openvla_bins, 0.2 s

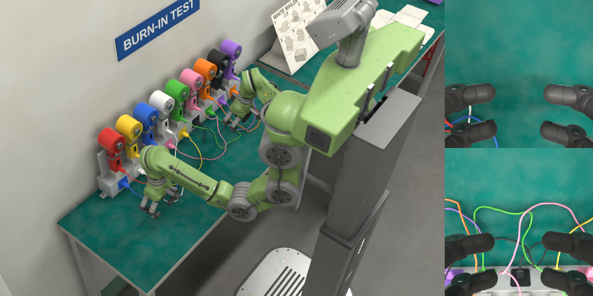R 50 -97 1985, -22 55 81, -61 57 -55, 38, tips 18 -27 131, 18 27 131, -18 27 130, -18 -27 130. L -212 203 1750, -3 68 73, -61 57 -55, 39, tips 19 27 130, 18 -27 131, -18 -27 131, -18 27 131. Base. Camera 1531, 3 -68 -73

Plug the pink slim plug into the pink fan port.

128 128 128 128 128 128 78 128 128 128 128 128 128 128 128 128 128 128 128 128 128 128 128 128 128 79 128 128 128 128 128 128 128 128 128 128 128 128 128 128 128
